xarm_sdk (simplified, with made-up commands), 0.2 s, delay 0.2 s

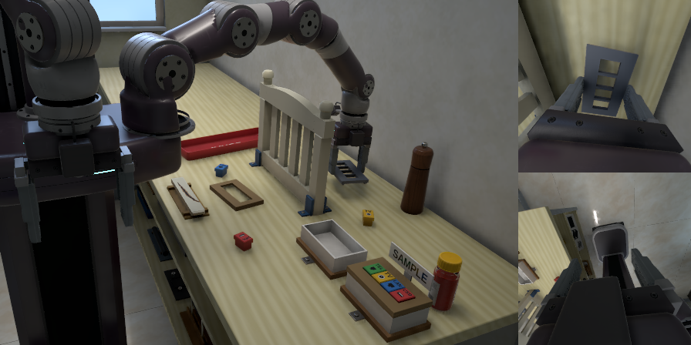R 348 23 264, 0 0 -100, 0 -100 0, 94. L -53 710 61, 0 0 -100, 22 98 0, 71. Base. Camera 886 -9 568, -81 40 -42, 42 90 5
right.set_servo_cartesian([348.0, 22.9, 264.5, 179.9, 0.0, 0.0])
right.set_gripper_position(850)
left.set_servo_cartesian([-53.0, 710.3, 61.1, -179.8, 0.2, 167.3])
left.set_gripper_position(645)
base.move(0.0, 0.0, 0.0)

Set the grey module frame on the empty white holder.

right.set_servo_cartesian([348.6, 22.8, 264.3, 179.9, 0.1, 0.0])
left.set_servo_cartesian([23.7, 702.7, 128.7, -179.5, -0.1, 170.7])
left.set_gripper_position(557)
base.move(-0.1, 0.0, 0.0)
